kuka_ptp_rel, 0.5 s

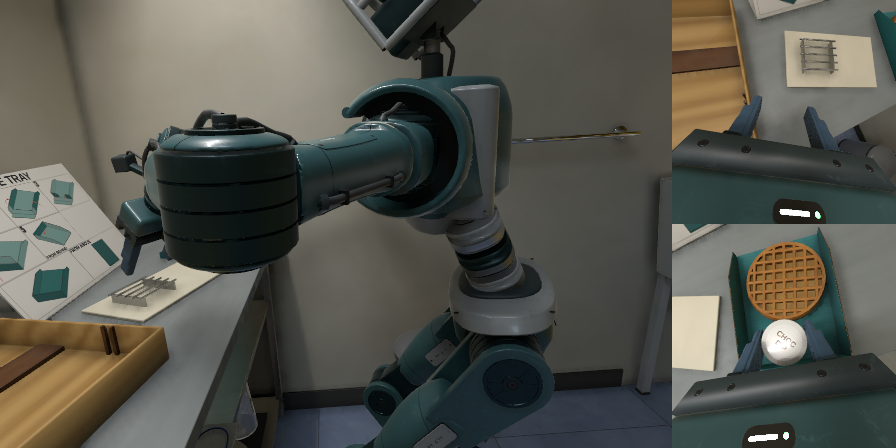R joints 57 41 -55 104 45 -78 41, 572 -179 876, 58 12 -81, 18 -98 -1, 53. L joints 94 82 -91 133 69 -61 41, 441 280 944, 60 -17 -79, -27 -96 0, 60. Torso joints 319. Base. Camera -39 760 1147, 31 -91 -26, -95 -31 -6

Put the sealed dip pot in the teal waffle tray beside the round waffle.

R: PTP_REL {A1 -1.05, A2 -0.07, A3 -0.42, A4 -0.52, A5 -0.93, A6 1.30, A7 0.02}
R: GRIP(50.3)
L: PTP_REL {A1 -0.04, A2 -0.03, A3 -0.03, A4 0.03, A5 -0.10, A6 0.01, A7 0.07}
